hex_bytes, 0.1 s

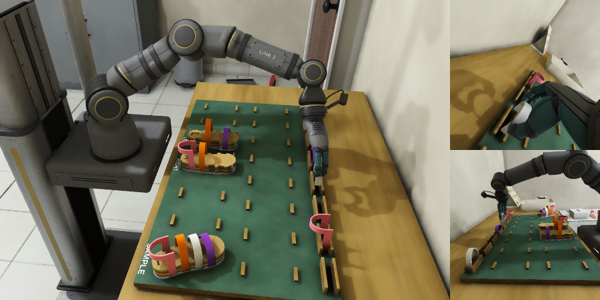R 237 560 674, 14 99 -2, -11 -1 -99, 47, tips 13 10 104, 18 69 105, 3 69 105. Base. Camera 650, 1 61 79, 100 -1 0

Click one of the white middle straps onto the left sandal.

73578C780800800800712800800800800800800800800800800800800
